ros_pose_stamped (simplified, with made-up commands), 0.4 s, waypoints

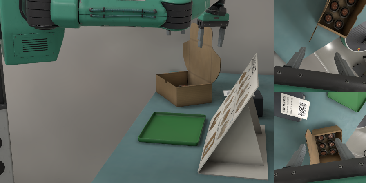R 717 -118 1139, -6 9 -99, -100 -1 6, 75. L 724 228 1133, -3 -12 -99, -96 -26 5, 74. Base. Camera -114 -1681 1475, 31 91 -29, 95 -33 -2
right_pose: {position: {x: 0.7169, y: -0.1179, z: 1.1390}, orientation: {x: -0.708, y: 0.704, z: 0.051, w: 0.010}}
right_gripper: {position: 0.0751}
left_pose: {position: {x: 0.7245, y: 0.2278, z: 1.1332}, orientation: {x: 0.793, y: -0.606, z: 0.025, w: 0.054}}
left_gripper: {position: 0.0745}
base: {forward: 0.0000, left: 0.0000, turn_left: 0.000}

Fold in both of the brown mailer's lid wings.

right_pose: {position: {x: 0.7610, y: -0.1106, z: 1.1297}, orientation: {x: -0.690, y: 0.722, z: 0.051, w: 0.011}}
left_pose: {position: {x: 0.7602, y: 0.2081, z: 1.1274}, orientation: {x: 0.725, y: -0.686, z: 0.019, w: 0.057}}
base: {forward: -0.0002, left: -0.0001, turn_left: 0.000}
